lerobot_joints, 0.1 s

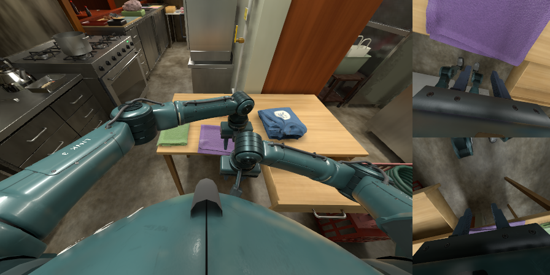R joints 46 33 -69 129 50 -107 86, 324 -98 889, 13 -1 -99, 7 100 0, 44. L joints 76 -8 -90 61 79 -86 -110, 460 -109 890, -4 0 -100, 0 -100 0, 45. Torso joints 424. Base. Head 0 49. Camera 107 0 1349, 66 0 -75, 0 -100 0
{"right_j1.pos": 46.2, "right_j2.pos": 33.0, "right_j3.pos": -68.7, "right_j4.pos": 128.7, "right_j5.pos": 50.3, "right_j6.pos": -106.6, "right_j7.pos": 85.7, "right_grip.pos": 40, "left_j1.pos": 76.4, "left_j2.pos": -8.1, "left_j3.pos": -90.0, "left_j4.pos": 61.1, "left_j5.pos": 79.2, "left_j6.pos": -85.7, "left_j7.pos": -110.1, "left_grip.pos": 41, "t1.pos": 424.2, "forward.pos": 0.0, "left.pos": 0.0, "turn_left.pos": 0.0, "pan.pos": 0.1, "tilt.pos": 48.8}

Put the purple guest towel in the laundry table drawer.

{"right_j1.pos": 46.2, "right_j2.pos": 33.1, "right_j3.pos": -68.6, "right_j4.pos": 128.4, "right_j5.pos": 50.4, "right_j6.pos": -106.3, "right_j7.pos": 85.3, "right_grip.pos": 40, "left_j1.pos": 76.2, "left_j2.pos": -8.3, "left_j3.pos": -90.0, "left_j4.pos": 60.4, "left_j5.pos": 79.3, "left_j6.pos": -85.6, "left_j7.pos": -110.5, "left_grip.pos": 41, "t1.pos": 424.2, "forward.pos": 5.3, "left.pos": 0.0, "turn_left.pos": 0.0, "pan.pos": 0.1, "tilt.pos": 48.8}
